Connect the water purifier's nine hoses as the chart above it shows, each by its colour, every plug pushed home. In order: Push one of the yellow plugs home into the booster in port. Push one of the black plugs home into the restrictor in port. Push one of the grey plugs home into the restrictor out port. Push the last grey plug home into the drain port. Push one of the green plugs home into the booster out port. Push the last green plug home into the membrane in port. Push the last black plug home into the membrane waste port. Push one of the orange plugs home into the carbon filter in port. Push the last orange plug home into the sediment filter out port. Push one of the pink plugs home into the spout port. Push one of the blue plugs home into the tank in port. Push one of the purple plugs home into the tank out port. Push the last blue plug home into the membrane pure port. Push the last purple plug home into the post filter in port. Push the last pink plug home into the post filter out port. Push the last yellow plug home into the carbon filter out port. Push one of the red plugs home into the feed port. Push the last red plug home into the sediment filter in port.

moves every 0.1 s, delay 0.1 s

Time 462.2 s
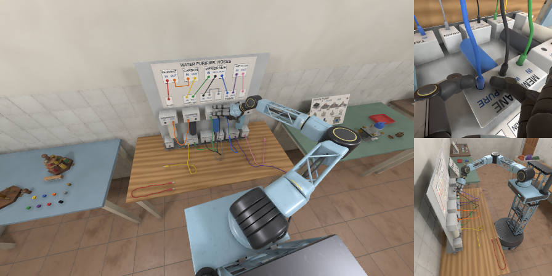C550 R536683460444575535418444488024t500475658i530625657m500522660r470625657e642620343 E484550

R517487482499502500500
R531486476497507499500e517481470
R542491474494513499500e518475464
R551498475492519498500e518468458
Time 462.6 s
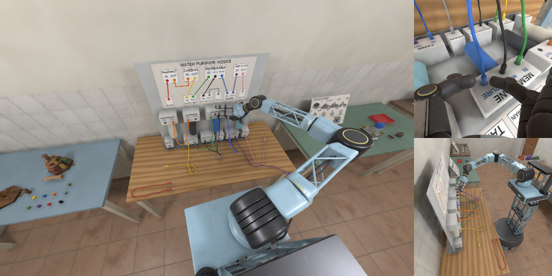C550 R543680453446576536417444493024t500475658i530625657m500522660r470625657e646616335 E484550

R555504476491523498500e513464460
R555510477490525498500e507462466
R554515477490526497500e503461470
R551521477490526496500e497460479
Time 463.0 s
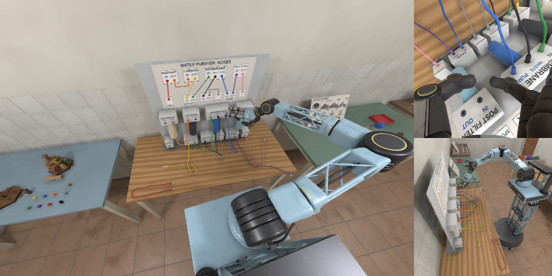C550 R567682442460582542420447528024t500475658i530625657m500522660r470625657e652601317 E484550

R548526476490527495500e493461486
R546530475490527494500e491467493
R544532474490527494500e491473498
R544532474491527495500e493482500
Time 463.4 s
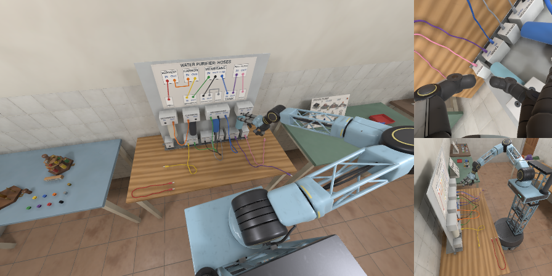C550 R589693431482590541436458565024t500475658i530625657m500522660r470625657e650586309 E484550

R544532473491526496500e496490500
R544532472492526496500e499496500
R544532472494527495500e501501500
R543533472495527494500e502506501
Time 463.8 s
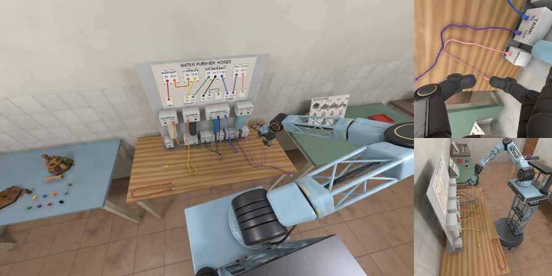C550 R609707419502595532467470589024t500475658i530625657m500522660r470625657e649581308 E484550

R542534472496526493500e503511502
R541535472497525492500e505515502
R540536470498524492500e507520501
R540535469499522493500e510522494
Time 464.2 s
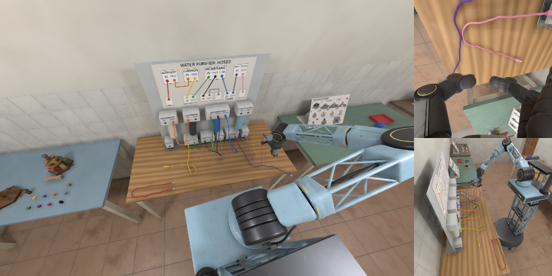C550 R626720408519595524498476597024t500475658i530625657m500522660r470625657e651586308 E484550

R539535468501520495500e512526487
R539535467503518496500e514528478
R538534466505516497500e514529472
R539534465506514498500e512524470
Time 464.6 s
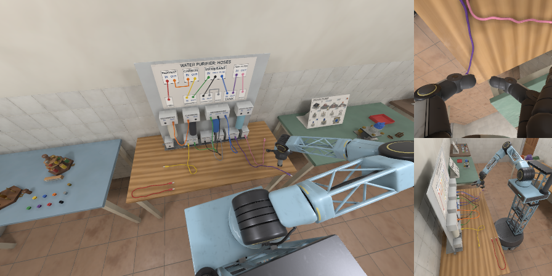C550 R646737392533593515531474592024t500475658i530625657m500522660r470625657e656597301 E484550

R539534465507512498500e505509484
R536533467508511498500e500499497
R532531472507509499500e502505493
R523529483505506499500e505519491
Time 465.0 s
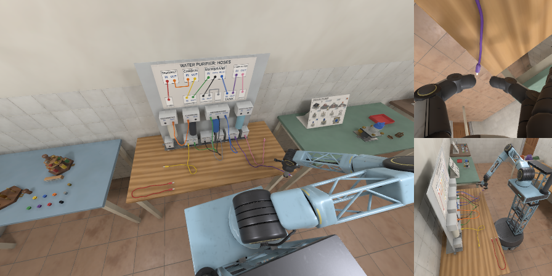C550 R663752377539590518547464580024t500475658i530625657m500522660r470625657e659602294 E484550

R513525495503504499500e505525495
R505515501
hold
hold
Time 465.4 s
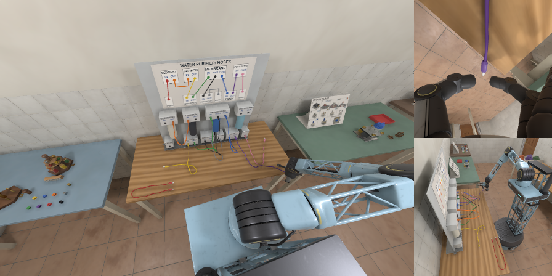C550 R670762372541589519552460575024t500475658i530625657m500522660r470625657e660609291 E484550

hold
R500505504499502498500
R501510506498504496500
R502512508497505495500
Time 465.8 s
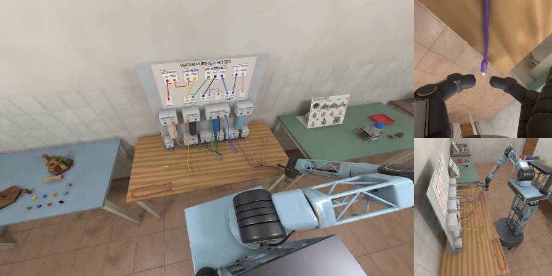C550 R670762373542589519552460575024t500475658i530625657m500522660r470625657e660610293 E484550

R503512509496505494500
R502513508497503495500
R502512506498502497500
R502512505
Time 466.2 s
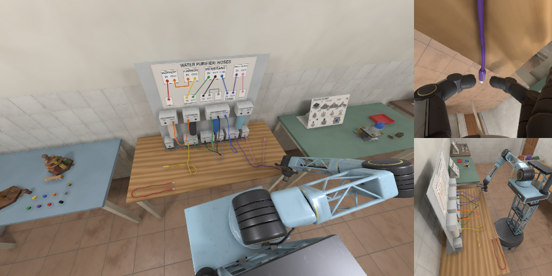C550 R672768376550586511554459573024t500475658i530625657m500522660r470625657e659617302 E484550

R502511504
R501506503500500499500
hold
R499504501m500502504
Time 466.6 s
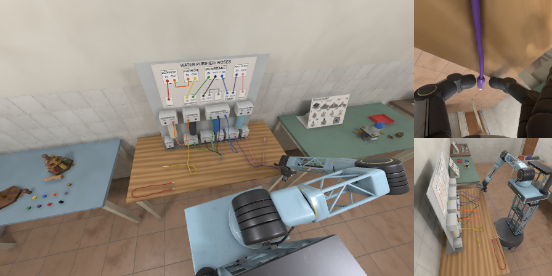C550 R673771378551586510555459573023t500475658i530625657m500521657r470625657e659621305 E484550

Rm500503504
Rt500503500m500502504
Rt500506500m500498503
hold
Rt500505500
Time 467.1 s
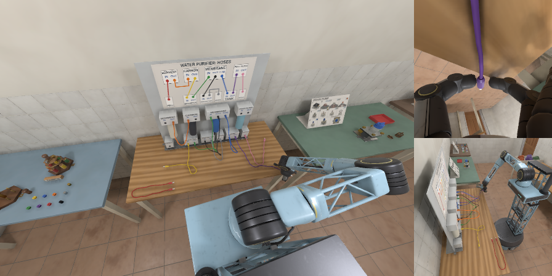C550 R673771378551585510555458573020t500477658i530625657m500520657r470625657e659621305 E484550

Rt500504500m500498503
Rt500503500
Rt500503500m500498503
Rt500504499m500497502
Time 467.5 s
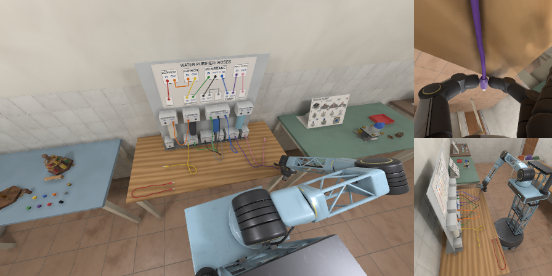C550 R673771378551585511555458572014t500482658i530625657m500519658r470625657e659621305 E484550

Rt500499499
Rt500504497i500497502m500492498r500498502
Rt500510493i500494505m500482492r500495505
Rt500516490i500493506m500475486r500492507
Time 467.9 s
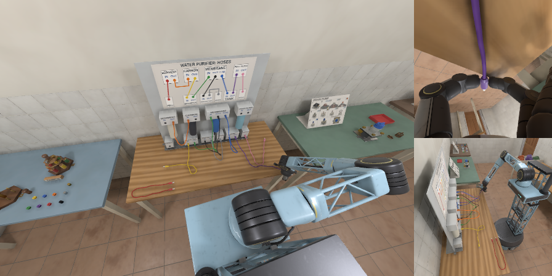C550 R673771379551585511555458572013t500483658i530624657m500519658r470625657e659621305 E484550

Ri500492506r500492507
Ri500492506r500492506
Rt500512493i500492506r500491506
Ri500492505m500476488r500493505
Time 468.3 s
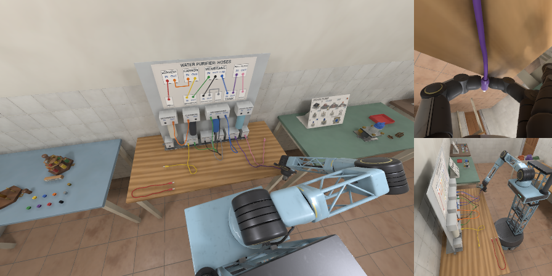C550 R673771379551585510555458573008t500487655i530615664m500518656r470616665e659621305 E484550

Ri500492505r500492505
R497503498i500492505r500492505
R494498498i500492505r500494503
R491491497t500513493i500492505m500475487r500495503
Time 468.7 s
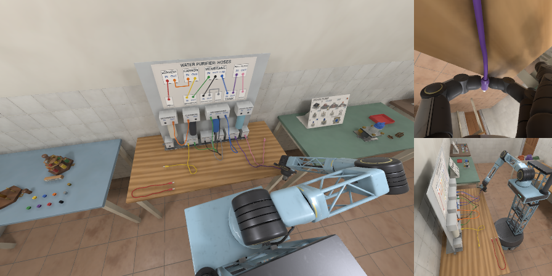C550 R673771379551585510555458573008t500487656i530607670m500518656r470607670e659621305 E484550

R491486498t500512494i500493503m500477488r500495502
R492486498t500509496i500494503m500482492r500494503
R495492499t500506498i500494503m500487495r500494503
Rt500504498i500495502m500489496r500494502
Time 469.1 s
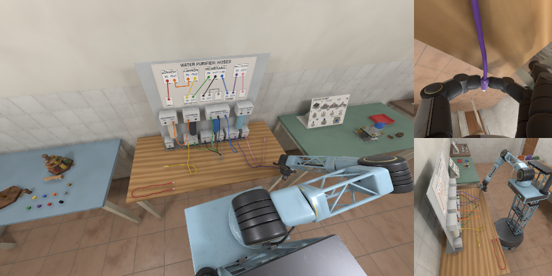C550 R669767377551585510555459573008t500486657i530597675m500517657r470599675e659616305 E484550

Rt500505497i500498501m500489495r500497501
Rr500498500
R499498501e501501497
R495491506499499501500
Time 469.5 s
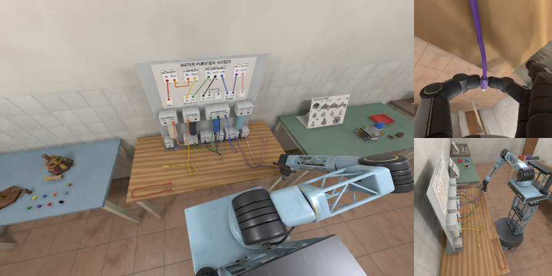C550 R669766377551585510555459573009t500484658i530593677m500517658r470594677e658616305 E484550

R489483512499497502500
R483474522498494502500t500507496i500501499m500488494r500501500
R478468530497492503500t500506497m500489495
R475463536496490504500t500507496m500488494e487466522
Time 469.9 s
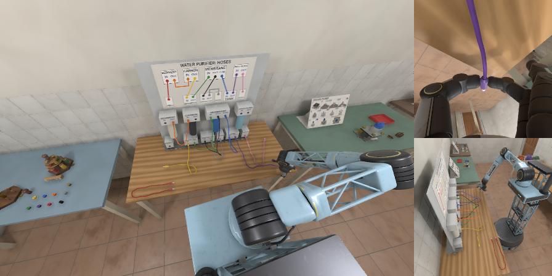C550 R664759383549587511552461576009t500485658i530594677m500517658r470594676e657610308 E484550

R473461539496489505500t500508495m500485492e485466522
R472460539496487505500t500510494m500482490e484466520
R470460539496484505500t500512493m500480488e483467518
R467461537496480505500t500513492m500478487e484467513
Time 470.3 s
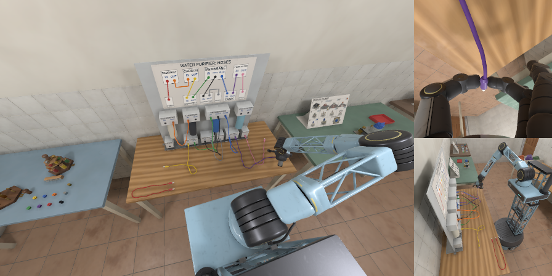C550 R652743399541590514540468586009t500485657i530595676m500517658r470594676e651595317 E484550

R466462533497476506500t500515491m500476485e486469506
R464465527499471506500e491472496
R464469521500467506500t500516491m500475485e489470495
R467473518501468506500e489472496
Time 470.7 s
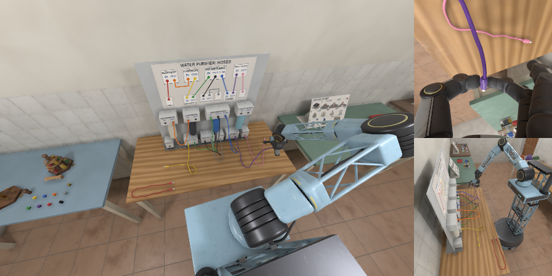C550 R637726414528593522508474596008t500485657i530595676m500516657r470594676e645582320 E484550

R469476516501471505500e488475499
R471477515501473504500
R471475517501474503500
R470474518501474503500e504501492
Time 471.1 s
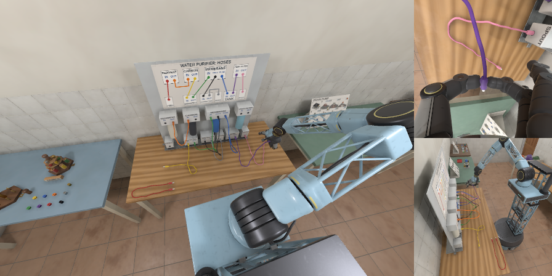C550 R622715422510594532466473590008t500485657i530595676m500516658r470594676e639570320 E484550

R470474519501474503500e511510489
R471475517501474503500e515518489
R471476516501474503500e516523491
R469475516501473504500e516528494
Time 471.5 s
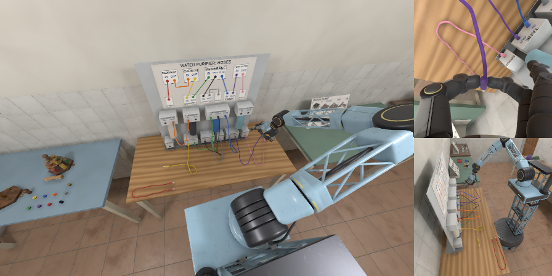C550 R609704430494594533435471570008t500485657i530595676m500516658r470594676e642573317 E484550

R467474516501471504500e514532499
R465473517501469504500e511534507
R463472519501467504500e506535517
R461471523501467504500e500534527
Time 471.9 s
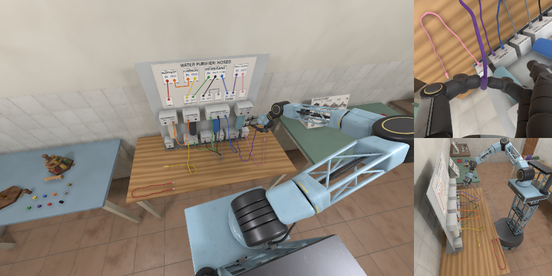C550 R594692437476593528413467536008t500485657i530595676m500516658r470594676e647584318 E484550

R461473526500468503500e492532537
R466480529499473503500
R477493529499484502500
R489501524500494501500
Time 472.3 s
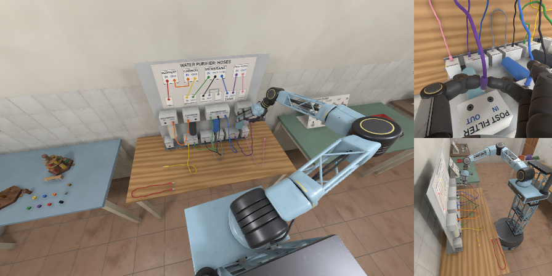C550 R577680448462592514407463493008t500485657i530595676m500516658r470594676e644596332 E484550

R497502512
R500501503i500499500m500476485
Rt500512494i500497501m500480489r500497501
Rt500509496i500494502m500485492r500494502
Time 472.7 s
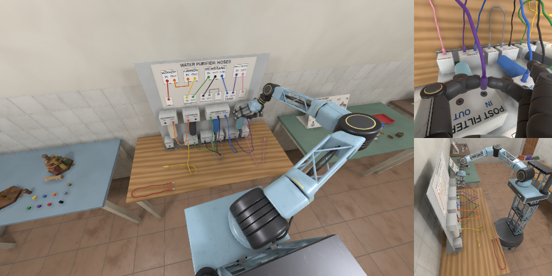C550 R575680454461591512408462488008t500485657i530594676m500516657r470594676e640599339 E484550

Rt500506497i500497501m500488494r500496501
Rt500507497i500500501r500500501
Ri500503499r500503499
hold
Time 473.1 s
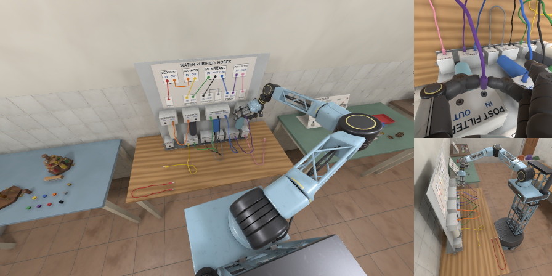C550 R575680454461591512408462488009t500484658i530591678m500516658r470590678e641599339 E484550

hold
hold
hold
Rt500508496i500501500r500502499
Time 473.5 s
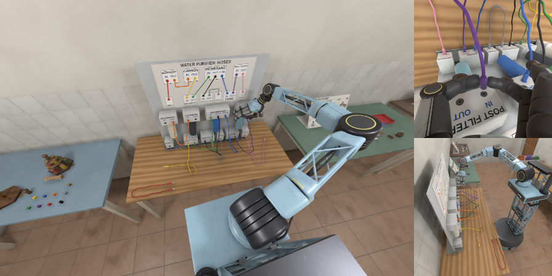C550 R575680454461591512408462488009t500484659i530593677m500516658r470593677e641599339 E484550

hold
hold
hold
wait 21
R496503505502503500500
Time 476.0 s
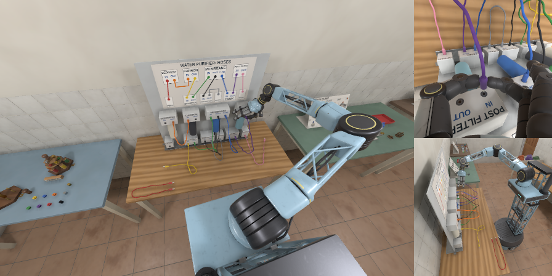C550 R575680454461591512408462488009t500484659i530594677m500516658r470594676e641599339 E484550

R493506509505506500500
R492507510505507500500t500509495m500487493e501501499
R494506509505507500500t500511494m500485492
R496504506t500510494r500499501
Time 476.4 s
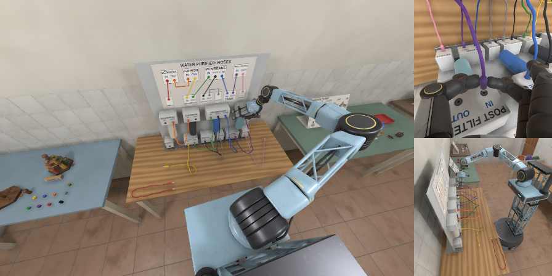C550 R572683458462590519408463492009t500484659i530594677m500516658r470595676e641599339 E484550

Rt500511494
R500499500501500500500t500510494i500499500
Rt500508496m500489495
hold
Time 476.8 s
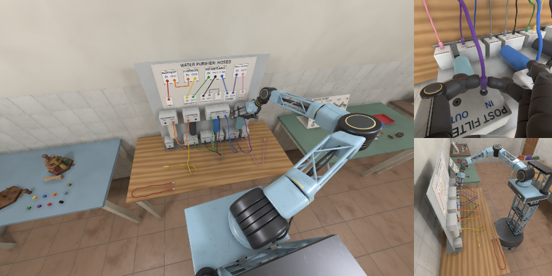C550 R572684459463590523407463494009t500484658i530594677m500516658r470594677e641599339 E484550

R499500500i500501500m500489494
hold
hold
R500500501500498500500
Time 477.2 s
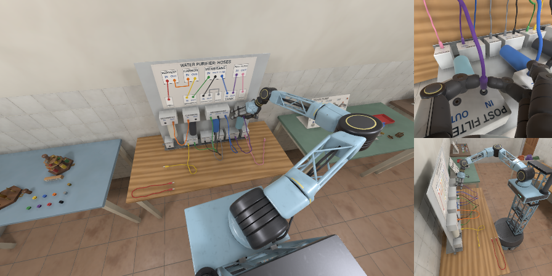C550 R571684459463590524407463494009t500484659i530594677m500516658r470594677e641599339 E484550

R500500502501496500500
R500501503502496500500t500509495m500487493r500501499
R500501503502497501500t500511494m500484492
R499501503t500509495m500487493r500500499
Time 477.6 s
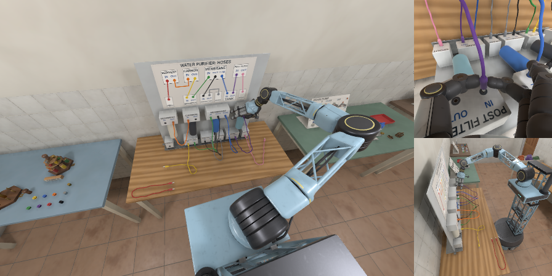C550 R571684460461589524408463489009t500484659i530594677m500516658r470594677e641601339 E484550

R499502505500499500500t500508496m500489495
R498503505
R498503505m500488494r500501500
R499501504
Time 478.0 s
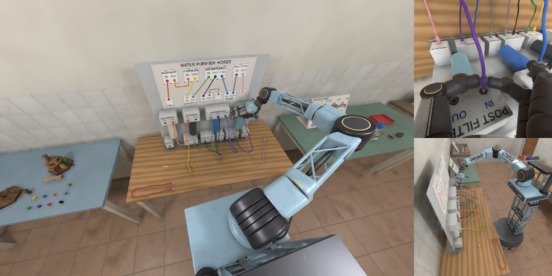C550 R571685462460589523408462488009t500484659i530594677m500516658r470593676e640603341 E484550

R499499504t500509495m500487493
R499500506t500510494m500484492
R499499507t500512493m500482490
R499499507t500514492m500480489
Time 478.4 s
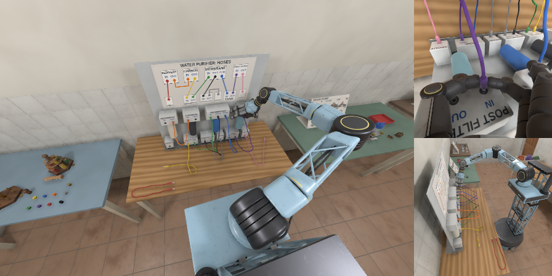C550 R571685463461589523408462488008t500484658i530594677m500516657r470595676e640603342 E484550

Rt500516490m500478489
Rt500517489m500476487
hold
hold
